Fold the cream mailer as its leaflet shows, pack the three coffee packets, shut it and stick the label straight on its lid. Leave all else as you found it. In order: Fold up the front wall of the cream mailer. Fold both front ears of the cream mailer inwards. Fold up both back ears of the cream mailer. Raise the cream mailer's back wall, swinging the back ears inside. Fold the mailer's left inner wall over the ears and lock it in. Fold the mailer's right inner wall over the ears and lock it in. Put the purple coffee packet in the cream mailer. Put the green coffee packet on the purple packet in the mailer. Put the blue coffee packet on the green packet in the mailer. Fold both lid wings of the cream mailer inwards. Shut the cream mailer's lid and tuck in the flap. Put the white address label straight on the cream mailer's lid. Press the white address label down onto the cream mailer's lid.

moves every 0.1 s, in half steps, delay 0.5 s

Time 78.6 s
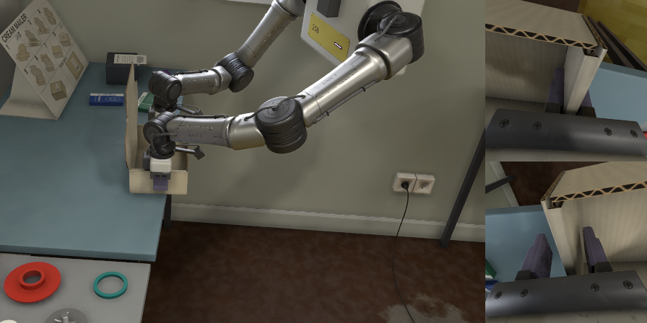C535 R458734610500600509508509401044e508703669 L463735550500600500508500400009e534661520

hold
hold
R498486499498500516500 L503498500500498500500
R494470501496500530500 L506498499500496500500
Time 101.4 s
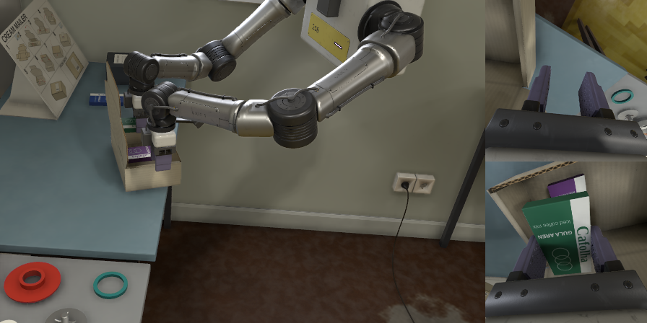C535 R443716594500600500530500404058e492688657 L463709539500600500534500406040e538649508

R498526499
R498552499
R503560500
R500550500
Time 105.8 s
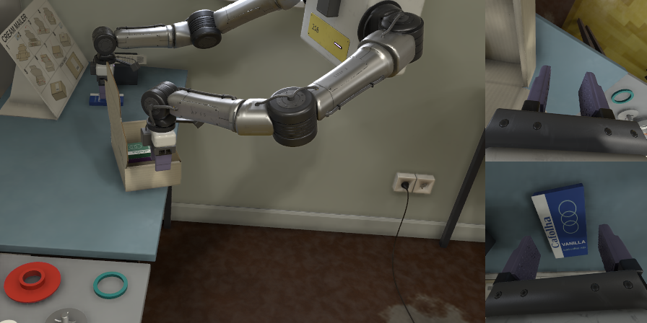C535 R402733670500600500514500401079e481676690 L463709540500600500534500406040e537648508

R501500498500500500497
R501500498500500500496
R500500500
hold
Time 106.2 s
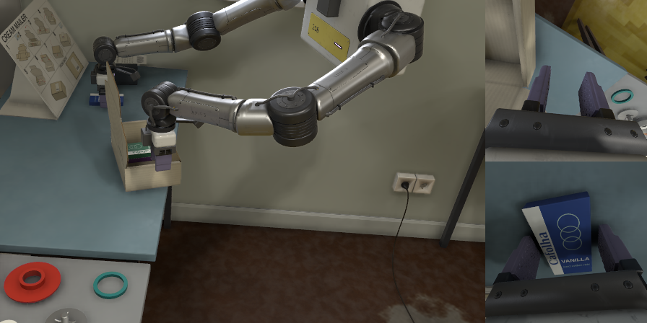C535 R402740670500600500514500401079e480676686 L463709539500600500534500406040e537648508

hold
R500500500500500500497
hold
R500500500500500500497
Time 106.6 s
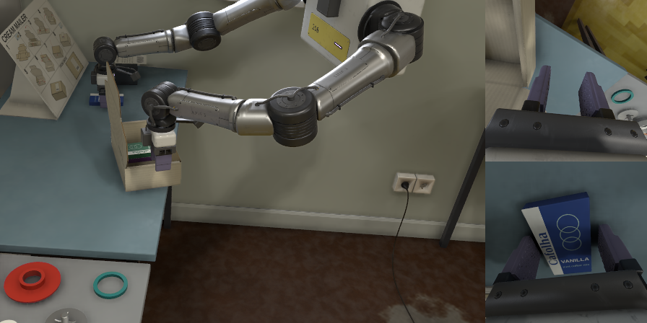C535 R402740670499600500514500401079e480676686 L463709539500600500534500406040e537648508

hold
R500500500500500500497
hold
R500500500500500500497
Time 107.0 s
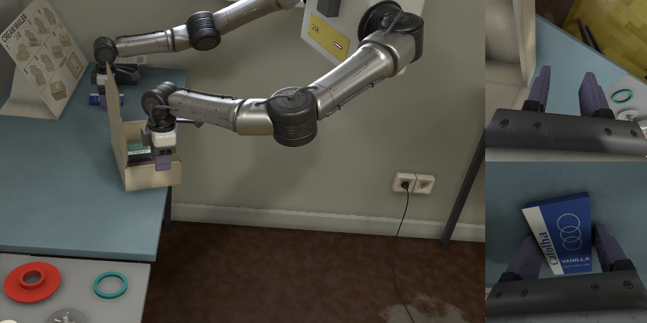C535 R402740670499600500514500401072e480676686 L463709539500600500534500406040e537648508

hold
R500500500500500500497
hold
R500500500500500500497
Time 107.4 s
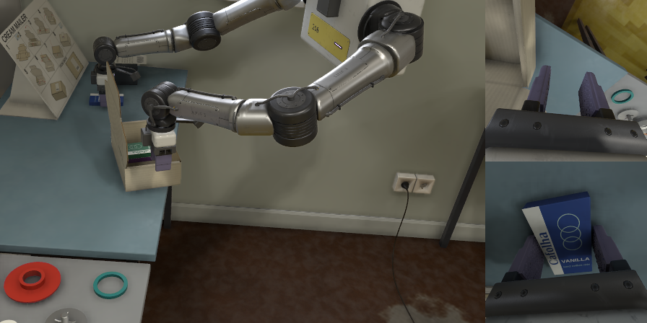C535 R402740670499600500514500401066e480676686 L463709539500600500534500406040e537648508

hold
hold
R500494500
R502464497
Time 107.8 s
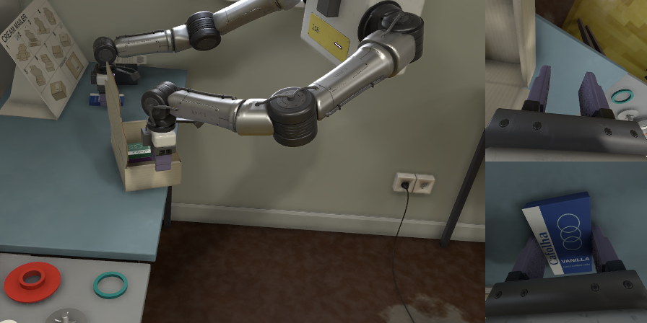C535 R402740670499600500514500401060e480676686 L463709539500600500534500406040e537648508

R506434492500496500500
R519422477500494500500
R536426457500492500500
R554446438500494500500
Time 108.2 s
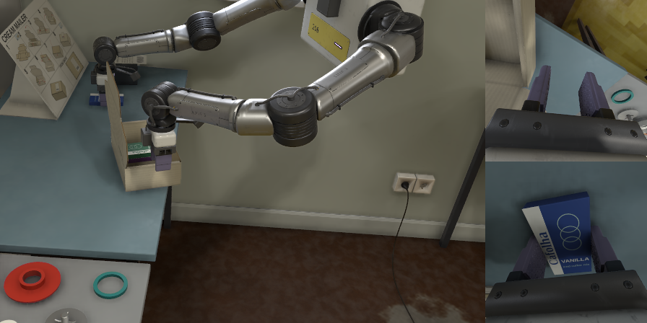C535 R402739670500600500514500401059e480676687 L463709539500600500534500406040e537648508

R563466427498494499500
R565476421500494497500
R562478422501494498500
R560482418500494500500
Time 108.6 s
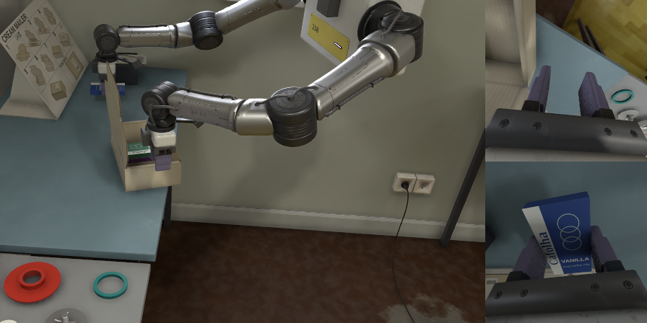C535 R405726666499600500517501402059e482678691 L463709540500600501534500406040e537648508

R556486414498494499500e509516469
R548490408498494499500
R539492406500494500500
R536496403500494500500
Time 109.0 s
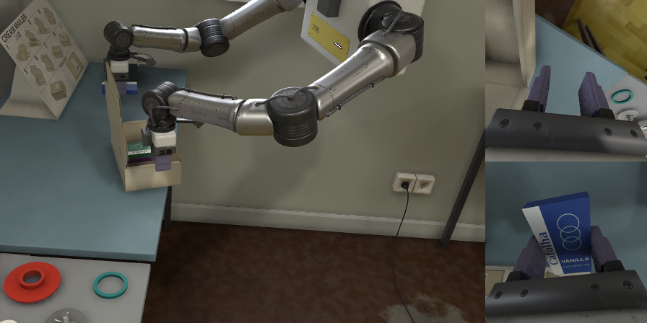C535 R418718651499600501522501402059e487684692 L464709539500600500535500406040e537648508

R532498402500494500500
R530500401498494499500
R530500401498494499500
R532498402500494500500
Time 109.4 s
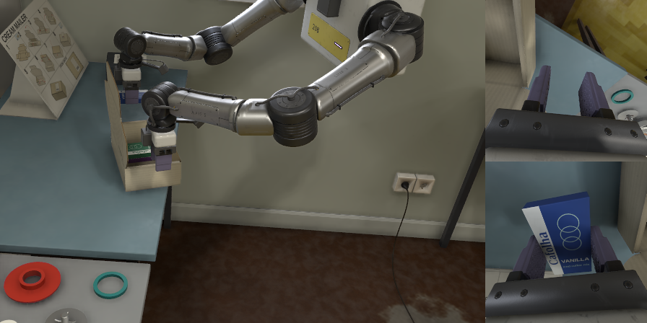C535 R429715632499600500526500404059e490688685 L463709540500600500534500406040e537648508

R531502407500494500500
R523518429500494500500
R514530457
R507524482
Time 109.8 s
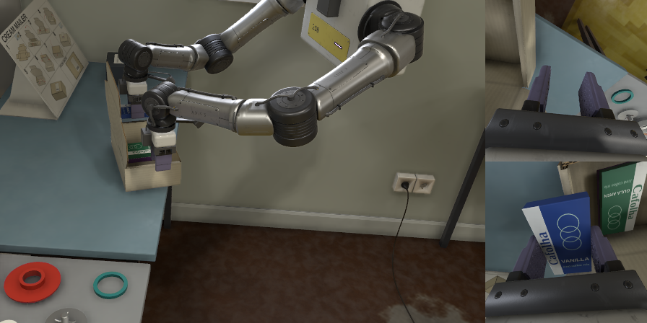C535 R437715611500600500530500405059e490689671 L463709539500600500534500406040e537648508

hold
hold
hold
hold
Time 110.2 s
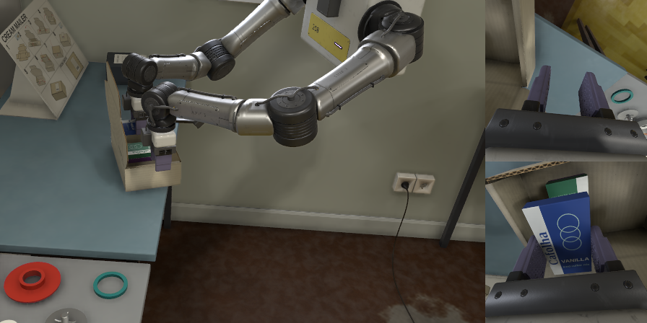C535 R442718593500600500535500406059e491687657 L463709539500600500535500406040e537648508

R500530500
R500556500
R503556500
R502538501500500500513
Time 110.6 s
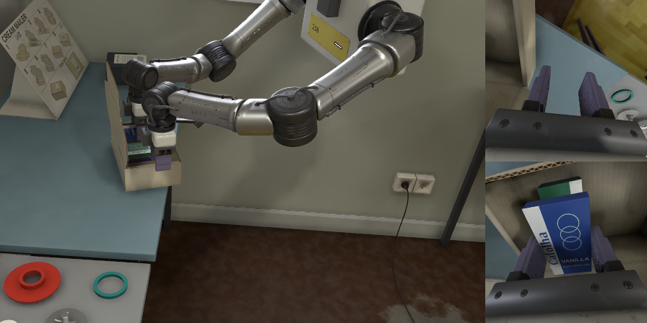C535 R443720592500600500535500406059e492688655 L463709539500600500534500406040e537648508

R499520502
hold
hold
hold
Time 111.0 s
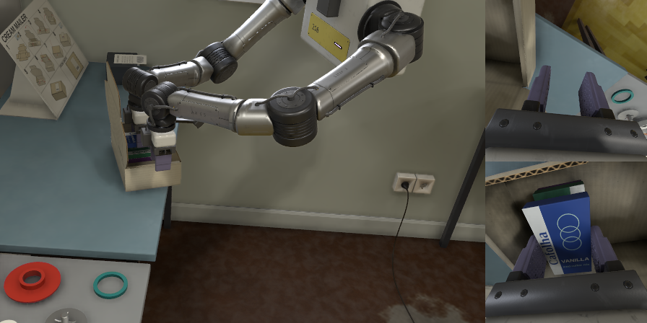C535 R443727592500600500535500406059e494689655 L463709539500600500534500406040e537648508

hold
R500500500
hold
hold
